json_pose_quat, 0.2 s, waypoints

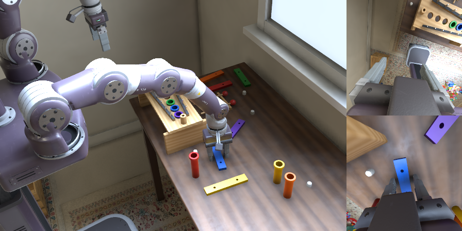R 545 -160 733, 1 -1 -100, 94 -33 1, 48. L 343 313 1064, 0 0 -100, 0 -100 0, 94. Base. Camera 36 -942 1743, 31 69 -65, 87 -48 -10
{"right": {"position": [0.545, -0.160, 0.733], "rotation": [0.004, 0.816, 0.578, 0.001], "gripper": 0.048}, "left": {"position": [0.343, 0.313, 1.064], "rotation": [0.001, 1.000, 0.000, 0.001], "gripper": 0.094}, "base": [0.000, 0.000, 0.000]}

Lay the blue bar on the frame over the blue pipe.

{"right": {"position": [0.545, -0.160, 0.734], "rotation": [0.003, 0.816, 0.578, -0.001]}, "left": {"rotation": [0.000, 1.000, 0.000, 0.001]}}
